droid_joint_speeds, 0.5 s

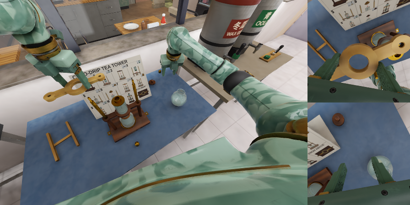R joints 63 37 -47 91 99 -128 90, 563 -264 237, 19 -3 -98, -13 -99 1, 55. L joints 119 35 -106 99 139 -103 68, 487 163 360, 0 1 -100, -41 -91 0, 79. Torso joints 332. Base. Camera 136 -23 637, 53 -18 -83, -33 -95 0

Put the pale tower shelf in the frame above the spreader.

[0.00, 0.00, 0.00, 0.00, 0.00, 0.00, 0.00, 0.50, 0.07, -0.48, 0.06, -0.04, 0.09, 0.11, 0.27, 0.37, 0.000, 0.000, 0.000, 0.000]
